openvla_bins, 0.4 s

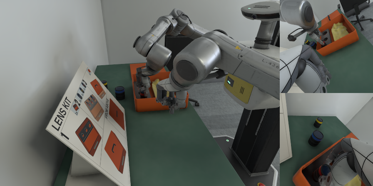R 16 -5 817, 3 87 50, -45 -43 78, 16, tips 15 28 134, 17 71 135, 7 48 68, -11 46 61. L 103 59 558, 3 87 49, 35 45 -82, 0, tips 23 -48 87, 19 -51 134, 6 -47 81, -11 -44 72. Base. Camera 1300, -3 -87 -49

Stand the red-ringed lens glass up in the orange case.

129 129 129 128 128 128 2 128 128 128 128 128 128 128 128 128 128 128 128 128 128 128 128 128 128 0 128 128 128 128 128 128 128 128 128 128 128 128 128 128 128
